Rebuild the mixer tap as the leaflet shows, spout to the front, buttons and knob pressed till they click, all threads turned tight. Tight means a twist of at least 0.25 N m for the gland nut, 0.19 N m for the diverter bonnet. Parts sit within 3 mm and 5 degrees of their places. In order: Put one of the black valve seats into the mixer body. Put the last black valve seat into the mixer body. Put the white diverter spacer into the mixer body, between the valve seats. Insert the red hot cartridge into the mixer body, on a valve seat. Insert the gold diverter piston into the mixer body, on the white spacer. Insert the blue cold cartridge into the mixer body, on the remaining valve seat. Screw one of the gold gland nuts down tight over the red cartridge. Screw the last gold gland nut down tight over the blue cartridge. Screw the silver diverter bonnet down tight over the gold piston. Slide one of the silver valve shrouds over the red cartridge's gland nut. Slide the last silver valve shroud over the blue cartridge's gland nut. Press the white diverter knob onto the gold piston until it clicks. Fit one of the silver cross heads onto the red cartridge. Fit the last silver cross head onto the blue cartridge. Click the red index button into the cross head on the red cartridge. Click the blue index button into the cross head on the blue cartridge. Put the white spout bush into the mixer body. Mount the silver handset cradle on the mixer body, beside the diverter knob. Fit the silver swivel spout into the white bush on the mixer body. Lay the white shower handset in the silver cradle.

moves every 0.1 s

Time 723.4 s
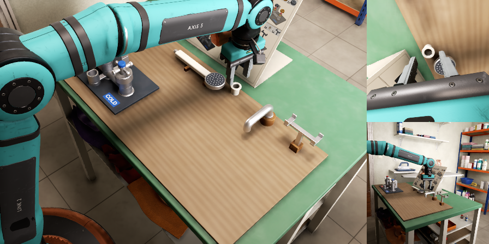C551 R546679435500600500414500448048

R499502499
R499507499
R499513499
R499518500
R499518500
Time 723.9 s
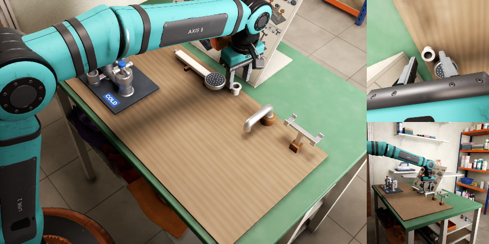C551 R546683435500600500414500448048

R499515500
R499509499
hold
hold
hold
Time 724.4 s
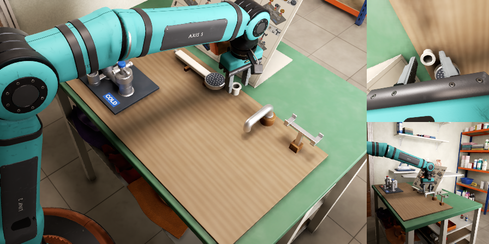C551 R546687435500600500414500448048

R499499500500500500473
hold
hold
hold
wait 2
R499489499
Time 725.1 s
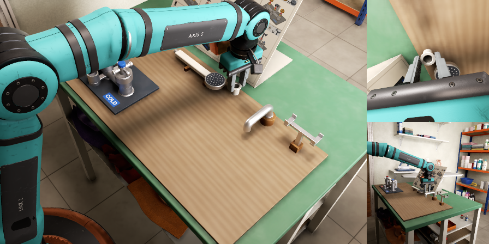C551 R546687435500600500414500448031

R499477499
R499458499
R499445499
R496435500500501500500
R490432500500503500500
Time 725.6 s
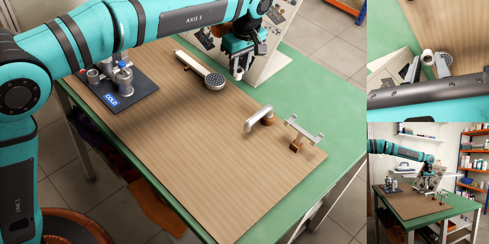C551 R546669435500600500414500449031

R477437501500507500500
R462447502500512500500
R447463503500517500500
R436477504500520500500
R431490504500522500500
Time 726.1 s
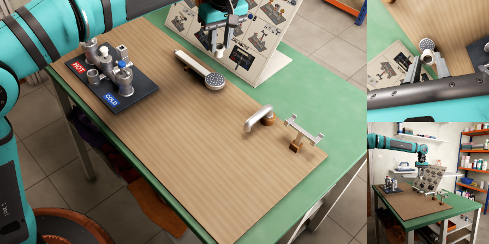C551 R528651436501600500406501467031

R428496504500523501500
R428498504500523501500
R428498504500523501500
R428498504500523500500
R428499504501523500500
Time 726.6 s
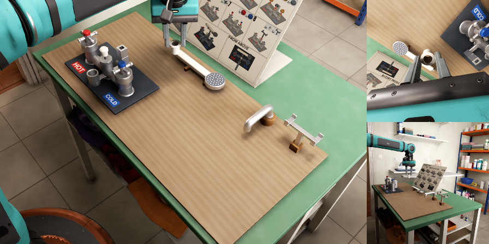C551 R499651439501600499400501499031

R428499504501523500500
R428499504501523501500
R428499504500523501500
R428499504500523501500
R428499503500523501500
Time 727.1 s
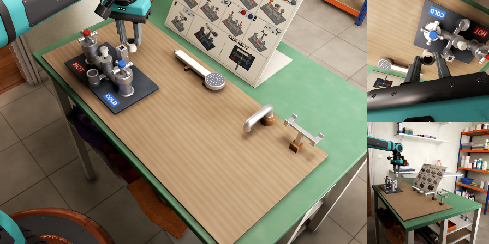C551 R470651441501600500405501531031

R428499503501522501500
R431502503501520501500
R437508503500518500500
R451521503500513500500
R465535502500509501500
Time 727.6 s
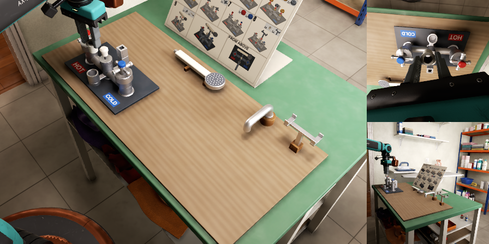C551 R445655443501600500416501554031

R481544501
R491545500
R498537499
R500527499
R500515499
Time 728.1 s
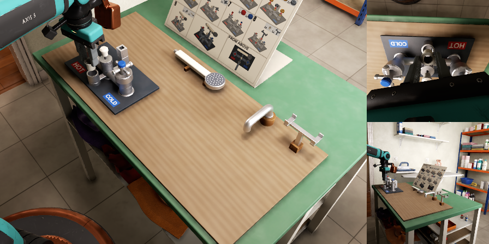C551 R441671443500600500418500557031

R500507499
hold
hold
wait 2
R499501499
R500503499
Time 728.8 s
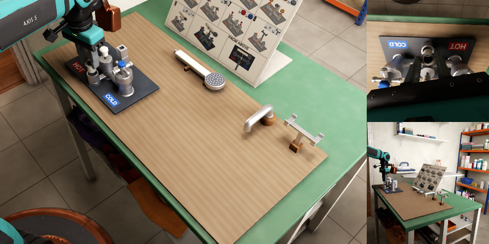C551 R441672443500600500418500557031

R500505499
R500505499
R500505499
R499505499
R499506499
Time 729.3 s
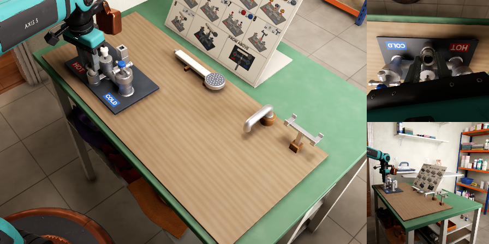C551 R441675443500600500418500557031

R499506499
R500507499
R500506499
R500505499
R500506499
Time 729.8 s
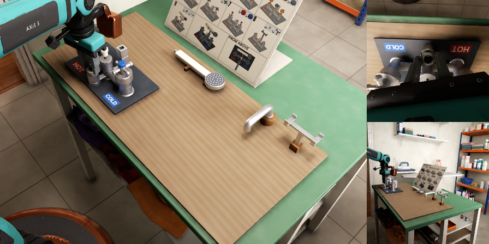C551 R441678443500600500417500556031

R500506499
R500506499
R500504499
R500503499
hold
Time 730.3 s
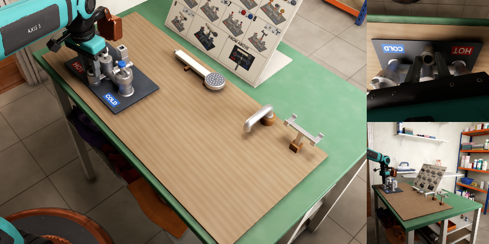C551 R441680443500600500417500556031

R500500499500500499513
hold
hold
hold
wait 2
R500489499
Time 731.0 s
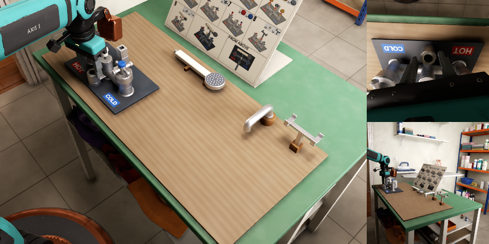C551 R441680443500600500417501557044

R500476499
R505459497500499500500
R512448494500498500500
R528447488500495500500
R542454482500491500497
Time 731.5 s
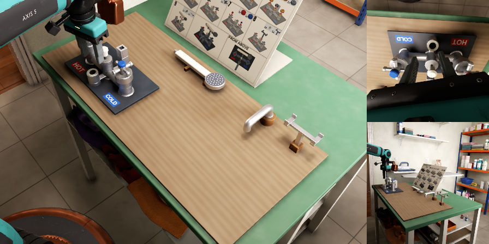C551 R447664441500600500416500554044

R555469476500487500500
R563482473500483500500
R567492471500481500500
R569497471500480500497
R569499470499480499500
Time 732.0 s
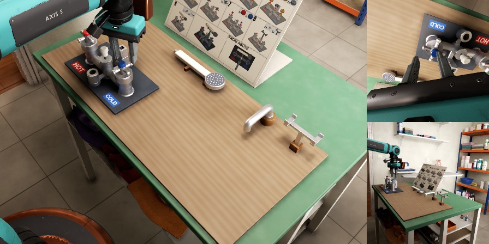C551 R472657431499600501405499532038

R569499471499480499500
R569500470499479499500
R569500471500479499497
R569500471500479499500
R569500471500480499500
